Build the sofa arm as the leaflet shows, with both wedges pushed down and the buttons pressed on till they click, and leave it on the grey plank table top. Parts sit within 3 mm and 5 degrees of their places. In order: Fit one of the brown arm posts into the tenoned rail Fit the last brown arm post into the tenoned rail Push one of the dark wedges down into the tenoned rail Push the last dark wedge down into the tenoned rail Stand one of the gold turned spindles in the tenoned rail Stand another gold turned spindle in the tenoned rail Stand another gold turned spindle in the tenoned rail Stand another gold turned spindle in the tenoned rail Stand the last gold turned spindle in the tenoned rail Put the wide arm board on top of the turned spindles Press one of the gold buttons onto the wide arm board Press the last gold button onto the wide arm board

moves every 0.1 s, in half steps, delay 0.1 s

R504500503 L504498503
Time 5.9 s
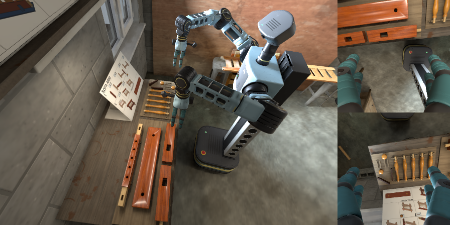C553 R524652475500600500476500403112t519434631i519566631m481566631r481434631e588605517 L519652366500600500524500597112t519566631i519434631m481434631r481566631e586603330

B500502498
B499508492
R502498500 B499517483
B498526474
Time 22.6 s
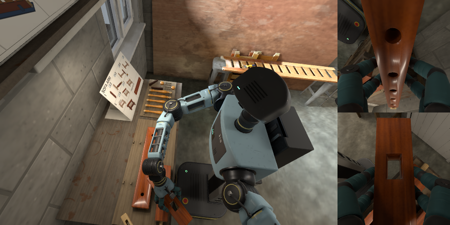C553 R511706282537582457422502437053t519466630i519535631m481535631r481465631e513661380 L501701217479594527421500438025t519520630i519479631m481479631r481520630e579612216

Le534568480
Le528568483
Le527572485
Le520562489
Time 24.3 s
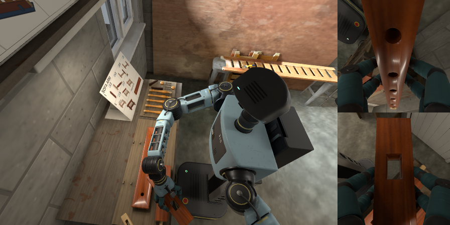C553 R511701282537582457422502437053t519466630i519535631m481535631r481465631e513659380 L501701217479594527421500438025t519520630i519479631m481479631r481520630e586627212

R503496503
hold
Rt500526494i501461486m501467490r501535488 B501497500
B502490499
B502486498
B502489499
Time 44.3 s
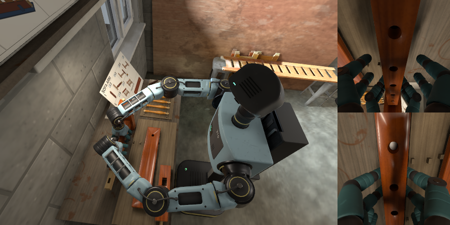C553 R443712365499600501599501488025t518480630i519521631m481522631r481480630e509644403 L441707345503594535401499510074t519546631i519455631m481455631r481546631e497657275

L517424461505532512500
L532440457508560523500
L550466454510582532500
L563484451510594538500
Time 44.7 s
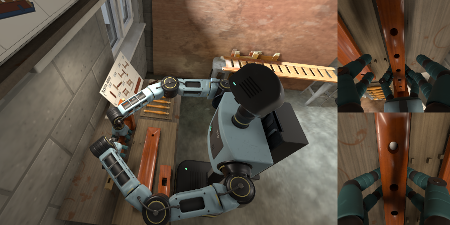C553 R443712365499600501599501488025t518480630i519521631m481522631r481480630e509644403 L444696338502593538407488534075t519546631i519455631m481455631r481546631e499655265

L574500448510598540500
L584508444511600542500
L589516441511600542500
L591520440511600542500
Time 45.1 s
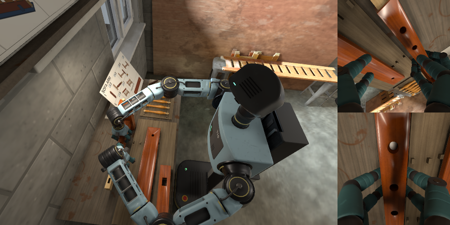C553 R443712365499600501599501488025t518480630i519521631m481522631r481480630e509644403 L454697331502591541436469571075t519546631i519455631m481455631r481546631e503657254

L591522442511600544500
L590522444513598545500e566504417
L587522447512598547500
L585522447512598547500
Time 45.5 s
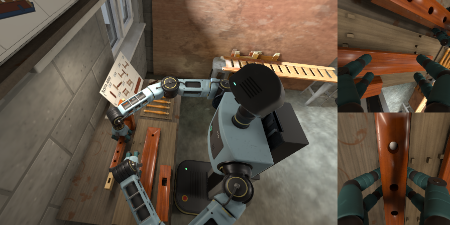C553 R443712365499600501599501488025t518480630i519521631m481522631r481480630e509643402 L470700321503589546499454589075t519546631i519455631m481455631r481546631e516659235

L587524447512596549500
L588526443513596551500
L591528442513596551500
L591530442512594553500
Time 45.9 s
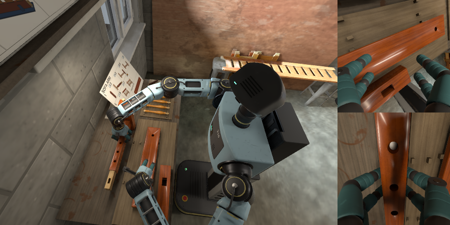C553 R443712365499600501599501488025t518480630i519521631m481522631r481480630e509643402 L481704313503587550549455575075t519546631i519455631m481455631r481546631e525658227

L587530447512592553500
L582530452512590553500
L572530457512584549500
L561528465511574544500
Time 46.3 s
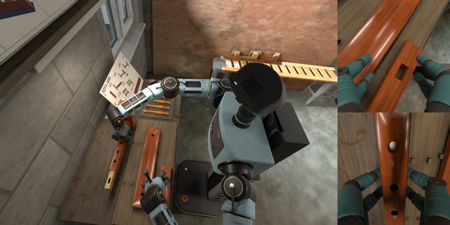C553 R443712365499600501599501488025t518480630i519521631m481522631r481480630e509643402 L496709304504584554592476531075t519546631i519455631m481455631r481546631e543650216

L547526473508562539500
R504496501 L536524481508552533500
L526522487505540526500
L519522493505530520500
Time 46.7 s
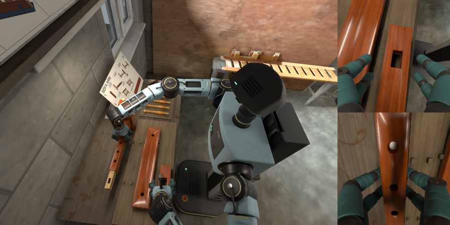C553 R443712365499600501599501488025t518480630i519521631m481522631r481480630e509643402 L502713300504582557600495500075t519546631i519455631m481455631r481546631e549646214

L511514497503520513500
L507508498500510506500
hold
hold
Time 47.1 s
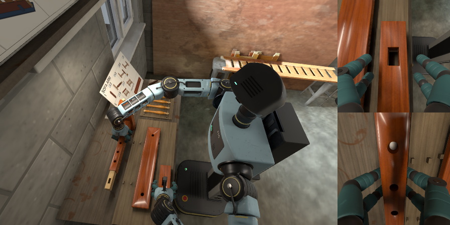C553 R443712365499600501599501488025t518480630i519521631m481522631r481480630e509643402 L503715299505582558600500492075t519546631i519455631m481455631r481546631e550646214

hold
hold
hold
L503498505
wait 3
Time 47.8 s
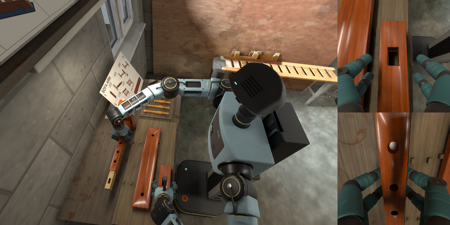C553 R443712365499600501599501488025t518480630i519521631m481522631r481480630e509643402 L503715300505582557600500492075t519546631i519455631m481455631r481546631e549646214

hold
L501514502
L501528504
L503544505
L503550503
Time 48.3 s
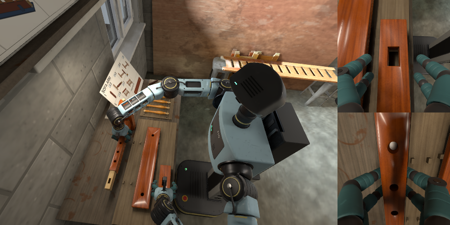C553 R443712365499600501599501488025t518480630i519521631m481522631r481480630e509643402 L503718300505582557600500492075t519546631i519455631m481455631r481546631e549647214

Rt500523490m500464480 L504546501
L504536501
L504522501
hold
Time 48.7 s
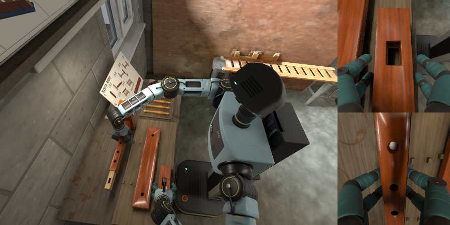C553 R443712365499600501599501488025t518480630i519521631m481522631r481480630e509643402 L503726300505582558600500492075t519546631i519455631m481455631r481546631e547651215

L504504501
hold
hold
Lt500487500i500512500m500512500r500488500
Lm500513500
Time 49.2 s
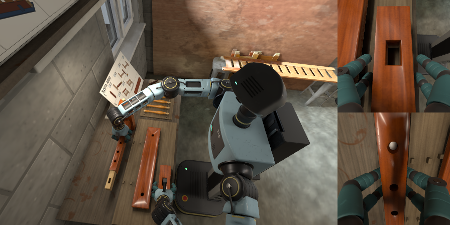C553 R443712365499600501599501488025t518480630i519521631m481522631r481480630e509643402 L503726300504582557600501492074t519545631i519455631m481455631r481545631e547651215

Lt500488500i500512500r500488500
Lt500501500i500505500m500513500r500500499
Lt500491499i500514498m500514499r500485498
Lt500480496i500530492m500528495r500470493
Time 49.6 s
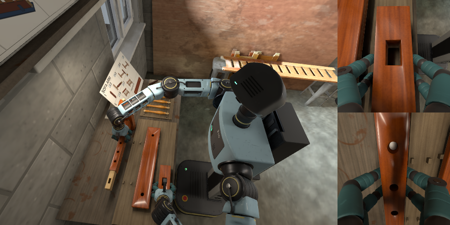C553 R443712365499600501599501488025t518480630i519521631m481522631r481480630e509643402 L503726300504582557600502492057t519537631i519463631m481460631r481539631e547651215

Lt500472492i500541485m500539489r500457486
Lm500534491
L499492502t500473492m500531492
L498472501r500461487
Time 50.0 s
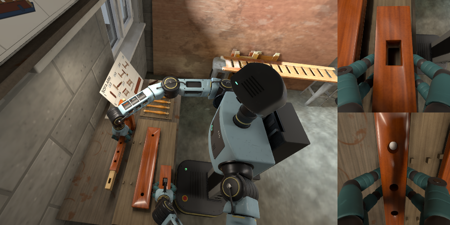C553 R443711365499600501599501488025t518480630i519521631m481522631r481480630e509643402 L504726300504582557600501492053t519535631i519465631m481466630r481536631e547651215

R501496502 L497444503501496496500
R503494503498500499500 L495414503502492492500
R505492504 L487400501501476482500i500540486m500533491r500463487
R505492504 L471396498502452463500
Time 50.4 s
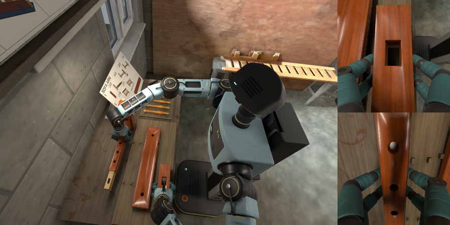C553 R443712365500600501599500488025t518480630i519521631m481521630r481480630e509643402 L503717300505581558600498494053t519534630i519464631m481464631r481534631e549647214

R503492503498500501500 L452404493504432447500
L435414488505420437500
R503494503 L423424485504416433500
R503494503498500499500 L415432483504416431500
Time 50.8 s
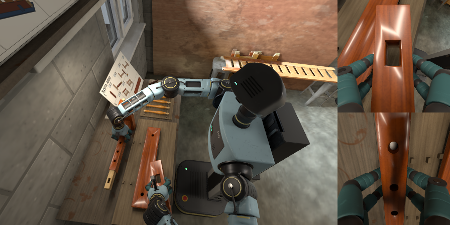C553 R443711365499600500599500488025t518480630i519521631m481521630r481480630e509643403 L496704299506579561594475524053t519533630i519464631m481464631r481534631e548645214

L410438481505416429500
R503492503498500499500 L404442478503418428500e444524522
R505492504498500501500 L404444478503418428500e439520527
L406448479502420426500e438516529
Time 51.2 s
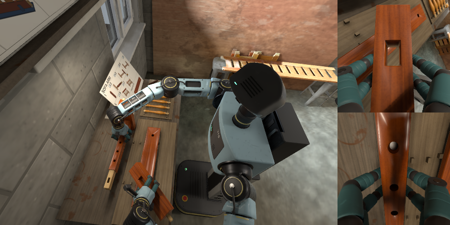C553 R443711365500600499599500488025t518480630i519521631m481521630r481480630e509643403 L480693295507575566550440562053t519533630i519464631m481464631r481534631e539650217

R505494505 L410452480502420424500
R505494505498500499500 L412454480500422423500m500535490
L410458480501422421500
R503494503498500499500 L406460479501424421500
